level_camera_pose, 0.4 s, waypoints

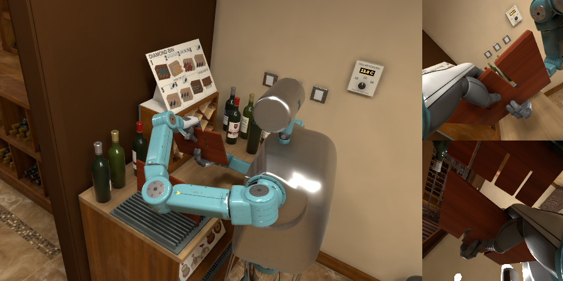R 23 749 1157, -37 -90 -21, -41 36 -84, 27, tips 15 26 124, 21 68 125, 4 68 125. L 5 692 1140, 30 91 28, -43 39 -81, 4, tips 15 -38 124, 21 -56 125, 4 -57 125. Base. Camera 1053, 5 52 85, 100 -10 0
R506687539463410479459536416027t500500500i500500500m500500500 L501673535530591528457539419004t500500500i500500500m500500500 B500500500

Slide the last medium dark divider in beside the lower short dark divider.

R506687539463410479459536416015t500506500i500493500m500493500 L501673535530591528457539419000t502481493i499513494m500508496
